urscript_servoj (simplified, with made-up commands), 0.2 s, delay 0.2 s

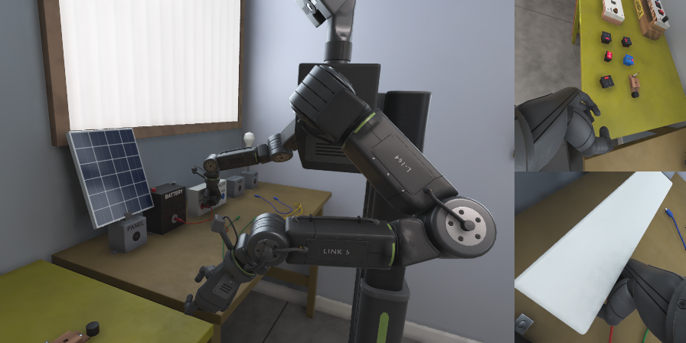R joints 40 41 -47 59 48 -74 114, 553 -378 37, 19 48 -86, -15 -85 -51, 0, tips 14 31 90, 15 49 92, 5 38 53, -8 36 47, -19 35 43. L joints -53 12 26 137 36 -48 103, 279 320 128, 72 -55 -43, -14 -72 68, 12, tips 14 -22 90, 14 -57 92, 5 -36 63, -8 -34 55, -18 -33 50. Torso joints 856. Base. Camera 41 816 477, 23 -95 -21, -97 -24 4
right: servoj([0.6929, 0.7073, -0.8118, 1.0367, 0.8347, -1.2986, 1.9877])
right: rq_move(255)
right: set_thumb([0.014, 0.031, 0.090])
right: set_index([0.015, 0.049, 0.092])
right: set_middle([0.005, 0.038, 0.053])
right: set_ring([-0.008, 0.036, 0.047])
right: set_little([-0.019, 0.035, 0.043])
left: servoj([-0.9255, 0.2021, 0.4578, 2.3825, 0.6251, -0.8332, 1.8005])
left: rq_move(216)
left: set_thumb([0.014, -0.022, 0.090])
left: set_index([0.014, -0.057, 0.092])
left: set_middle([0.005, -0.036, 0.063])
left: set_ring([-0.008, -0.034, 0.055])
left: set_little([-0.018, -0.033, 0.050])
set_torso([0.856])
set_base([0.000, 0.000, 0.0000])

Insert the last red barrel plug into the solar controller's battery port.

right: servoj([0.6731, 0.7262, -0.8058, 1.0748, 0.8375, -1.3016, 1.9951])
right: rq_move(253)
right: set_thumb([0.019, 0.050, 0.077])
right: set_index([0.020, 0.028, 0.077])
right: set_little([-0.018, 0.035, 0.043])
left: rq_move(215)
left: set_thumb([0.014, -0.021, 0.091])
left: set_index([0.015, -0.057, 0.092])
left: set_middle([0.006, -0.036, 0.063])
left: set_little([-0.018, -0.033, 0.049])
set_base([0.000, 0.000, 0.0007])
